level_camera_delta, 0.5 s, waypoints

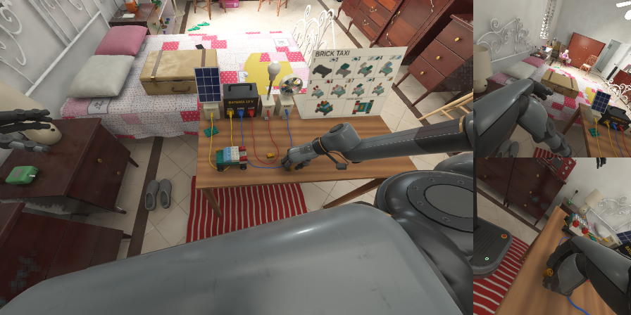R 234 608 305, 1 100 0, -100 1 4, 20, tips 17 28 123, 25 65 125, 6 63 124, -13 40 63. L -473 309 253, 70 59 41, 51 -1 -86, 96, tips 17 13 122, 29 -106 123, 6 -107 125, -18 -107 121. Camera 633, 0 86 50, 100 0 0

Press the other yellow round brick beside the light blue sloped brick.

R500502499500499500499t500502500i500499499m500503500r500500503 L500500500t500500500m500500500r500500500
